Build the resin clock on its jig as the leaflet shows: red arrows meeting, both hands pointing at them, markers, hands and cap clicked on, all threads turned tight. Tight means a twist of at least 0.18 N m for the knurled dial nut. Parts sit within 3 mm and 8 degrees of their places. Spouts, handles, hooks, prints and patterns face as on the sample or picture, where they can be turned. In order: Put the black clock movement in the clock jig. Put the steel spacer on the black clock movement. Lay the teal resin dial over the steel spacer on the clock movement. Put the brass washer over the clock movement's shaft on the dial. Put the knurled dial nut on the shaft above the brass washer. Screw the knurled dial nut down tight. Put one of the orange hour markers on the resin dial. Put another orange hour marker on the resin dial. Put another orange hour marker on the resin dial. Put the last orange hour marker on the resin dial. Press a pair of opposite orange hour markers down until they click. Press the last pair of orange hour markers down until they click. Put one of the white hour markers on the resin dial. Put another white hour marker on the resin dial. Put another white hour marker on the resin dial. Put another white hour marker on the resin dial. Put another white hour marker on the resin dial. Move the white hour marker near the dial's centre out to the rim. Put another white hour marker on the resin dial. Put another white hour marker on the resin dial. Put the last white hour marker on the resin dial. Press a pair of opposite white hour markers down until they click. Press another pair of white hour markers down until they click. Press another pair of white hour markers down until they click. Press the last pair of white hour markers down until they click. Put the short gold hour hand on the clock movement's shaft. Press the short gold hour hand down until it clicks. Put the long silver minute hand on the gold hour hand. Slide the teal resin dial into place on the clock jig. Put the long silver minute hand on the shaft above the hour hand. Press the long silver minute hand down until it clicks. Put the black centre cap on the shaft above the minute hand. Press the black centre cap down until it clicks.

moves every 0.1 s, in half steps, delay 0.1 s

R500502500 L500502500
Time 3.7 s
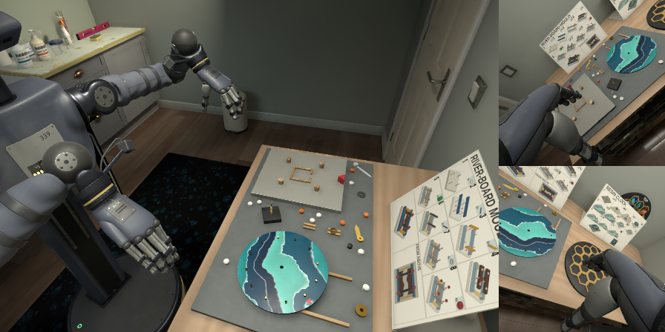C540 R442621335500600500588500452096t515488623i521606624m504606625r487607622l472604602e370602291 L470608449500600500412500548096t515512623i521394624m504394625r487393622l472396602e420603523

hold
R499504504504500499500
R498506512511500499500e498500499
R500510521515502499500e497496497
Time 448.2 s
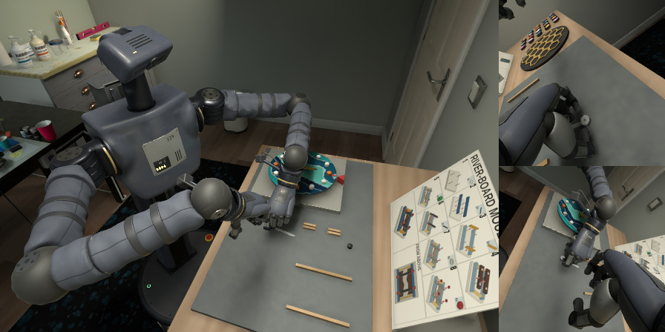C540 R490639361500600500562500578027t516518606i516577607m506544574r490540566l479539559e404609316 L507678393490599504539500592017t517476606i517432607m506456574r490459565l479461559e537629492

Lt501498500i500499500m500500501r500500501
Li500499500l500500501
L499504502t500499500
L500512500500498500500e502500492
L498522499500494500500
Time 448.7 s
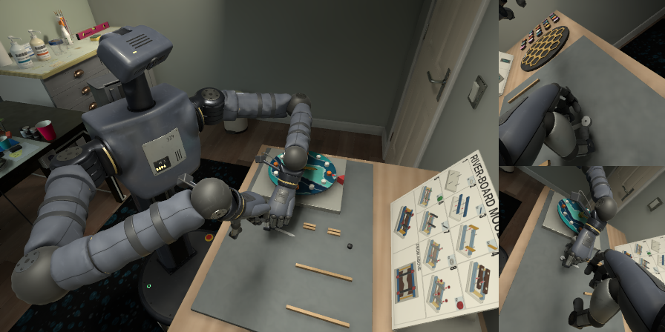C540 R490639361500600500562500578027t516518606i516577607m506544574r490540566l479539559e404609316 L507679393490599504538500592016t517474606i517432607m506456574r490459566l479461560e537628492

L498524499499492497500
L497522501499492497500
L499518504500494500500
L499514502500496500500
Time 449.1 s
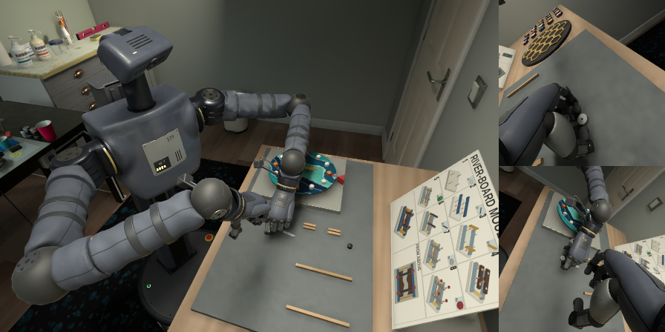C540 R490639361500600500562500578027t516518606i516577607m506544574r490540566l479539559e404609316 L507683393490599503533500594016t517475606i517432607m506456574r490459566l479461560e537630493

hold
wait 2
Lt500496501i500504501
hold
Lt500495500i500505500
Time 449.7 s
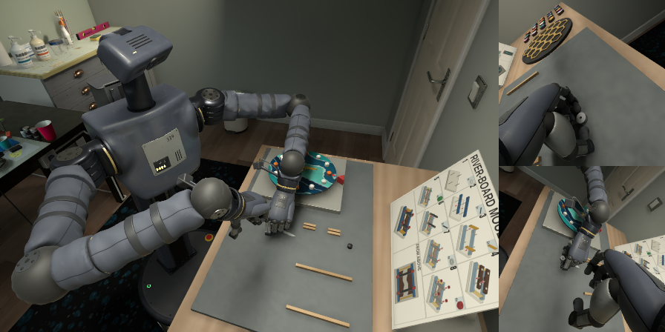C540 R490639361500600500562500578027t516518606i516577607m506544574r490540566l479539559e404609316 L508683393490599503532500595016t517475606i517432607m506456574r490459566l479461560e537630493

L497506501i500505500
Li500505500
Lt500497500
Lt500497500i500503500
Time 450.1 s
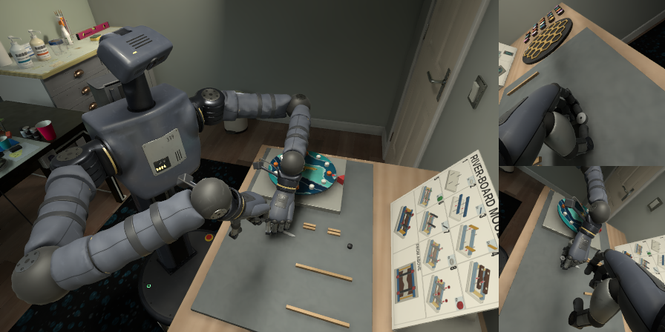C540 R490639361500600500562500578027t516518606i516577607m506544574r490540566l479539559e404609316 L507683393490599503532500595009t517470606i518438608m506456574r490459566l479461560e537630493

Lt500497500
Lt500499500i500501500
Lt501499499i501503499m500500499r500500499l500500499
Lt501497498i501506497m500500497r500500497l501500497
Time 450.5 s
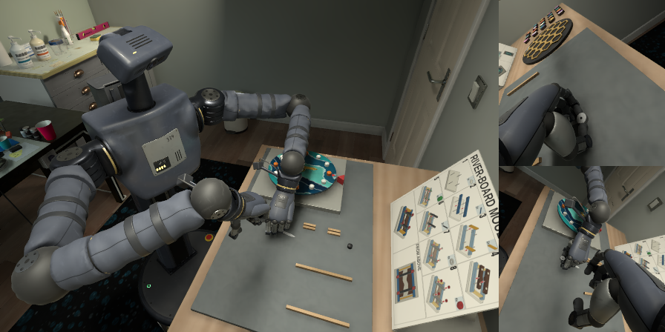C540 R490639361500600500562500578027t516518606i516577607m506544574r490540566l479539559e404609316 L507683392490599503532501595007t517469606i518438608m506456574r490459566l479461560e537630493

Lt501496498i501507497
Lm500500497r500500497l501499497
Lt500495498i501506498m500500497r500500497l501500497
Lm500500497
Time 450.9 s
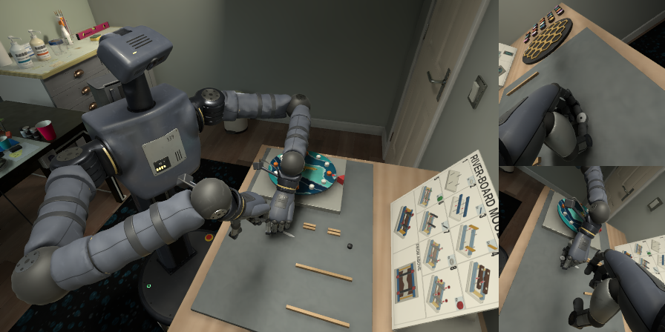C540 R490639361500600500562500578027t516518606i516577607m506544574r490540566l479539559e404609316 L507684393490599503532500595005t518468606i518440607m506456571r490460563l479461556e537630493

Lm500500497r500500497l500500498
hold
Lm500500497r500500497l500500498
hold
Lm500500497r499499497l500499498
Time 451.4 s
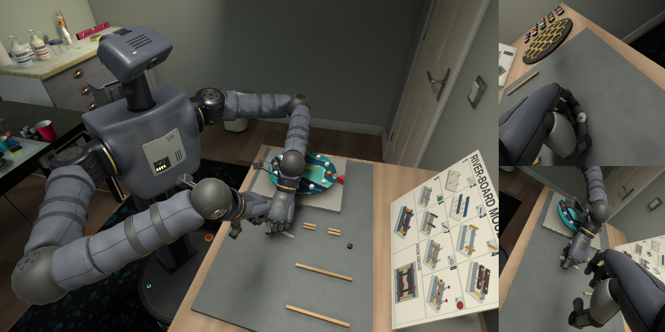C540 R490639361500600500562500578027t516518606i516577607m506544574r490540566l479539559e404609316 L507684393490599503532501595005t517467606i518439607m507456567r491460559l479461554e537630493

hold
L497500503
L497496503m500499498r500499499l500499499
L497492501
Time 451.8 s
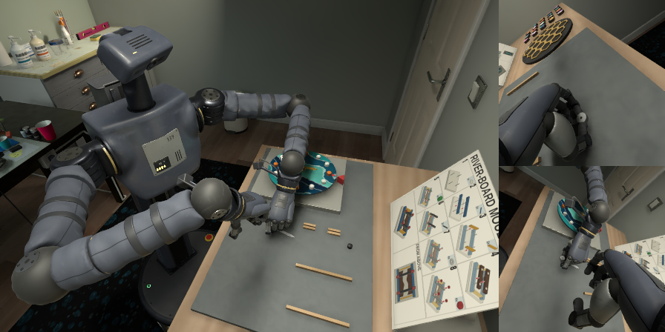C540 R490639361500600500562500578027t516518606i516577607m506544574r490540566l479539559e404609316 L507683393490599503532500595005t517467606i518439608m507456564r490459557l478459551e537630493

L499488502
L501476504t500498499i501505498r500498499l500499500
L503462511500498500500t500499499m500500501r500499500
L510440522500496500500m500500502r500500501l500500501
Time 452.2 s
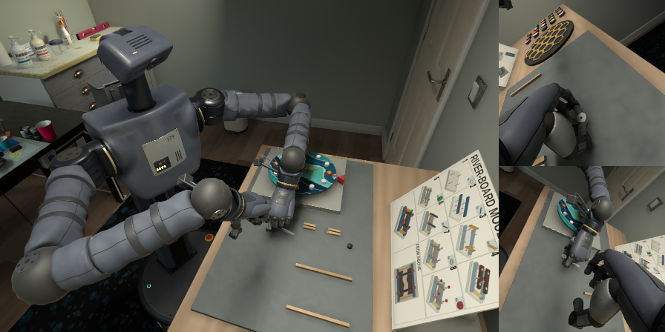C540 R490639361500600500562500578027t516518606i516577607m506544574r490540566l479539559e404609316 L508678394490599503532500595005t517467606i518439608m507455563r490457556l478458551e537628494

L516422535500494500500
L527424553500492500500i500504498r500500501l501501501
L536438570500492500500t500498499
L543460583500492500500t500497499i501505498
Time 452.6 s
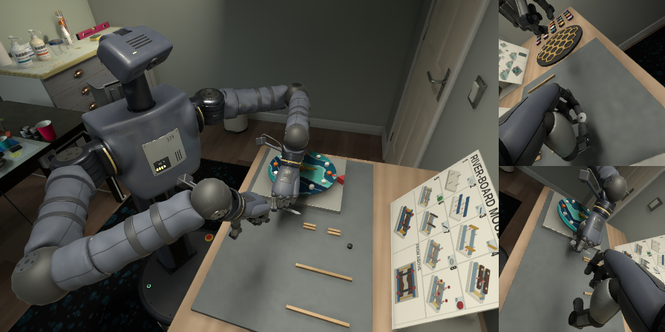C540 R490639361500600500562500578027t516518606i516577607m506544574r490540566l479539559e404609316 L514663404490600502527501596005t518467606i518440608m507455564r490458557l478459552e533622506

L547478589502492501500i501506497m500500499r500499499l500499499
L550492592502492501500t500496498
L552500592502490501500
L552502594500490500500t501498499i501505498
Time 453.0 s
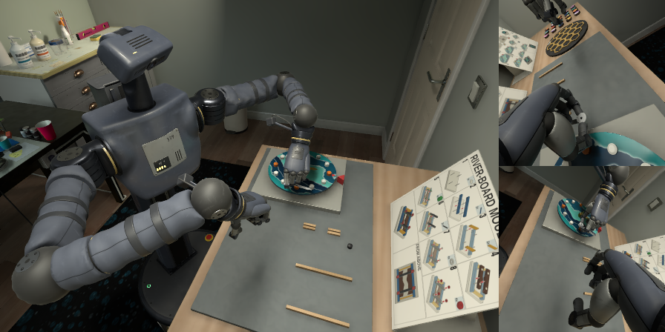C540 R490639361500600500562500578027t516518606i516577607m506544574r490540566l479539559e404609316 L525660423490599502520500598005t517467606i518440608m507455564r490457557l478458551e523618525

L550502594500492500500
L548504591500494500500
L546506584502494501500t500499499i501504498
L535510566m500500502r500501501l501501501
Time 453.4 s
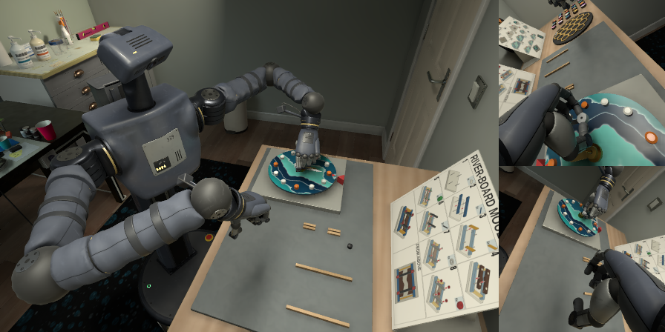C540 R490639361500600500562500578027t516518606i516577607m506544574r490540566l479539559e404609316 L536660442490599501515501599006t518468606i518440608m507455563r490457556l478458551e511614538

L524512543i500503498m500501503r500501502l501501502
L510508522i500503499r500501503l501501503
hold
hold
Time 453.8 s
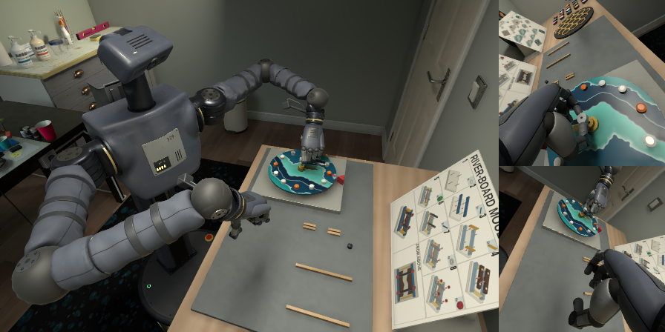C540 R490639361500600500562500578027t516518606i516577607m506544574r490540566l479539559e404609316 L539661448490599502515500599005t518468606i518439608m507456566r490458559l479459554e508613540

hold
hold
L499504502496498499500e510510495
L501504503492496498500
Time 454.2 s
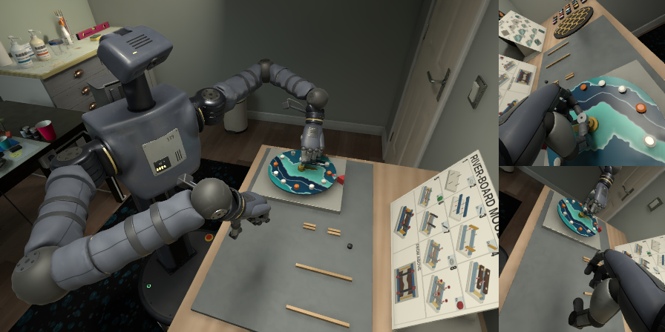C540 R490639361500600500562500578027t516518606i516577607m506544574r490540566l479539559e404609316 L539662448490599501514501599005t518468606i518439608m507456566r490458560l479459554e508613540

L501504503490494497500
L499506502492496498500
L497504501494498498500
hold
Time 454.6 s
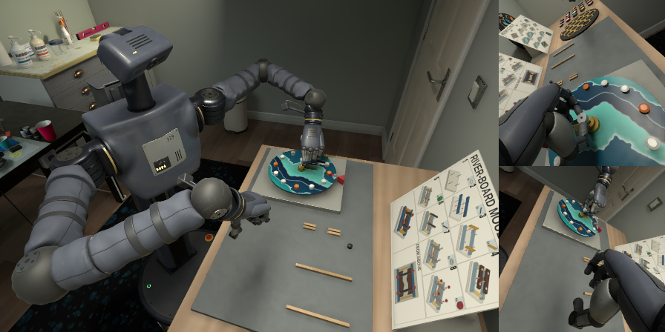C540 R490639361500600500562500578027t516518606i516577607m506544574r490540566l479539559e404609316 L539662447492600495511506599005t518468606i518439608m507456566r490458560l479459554e506613542

hold
L497504501
L497508501
L497510501
L497510501t499500500i501504498m500500501
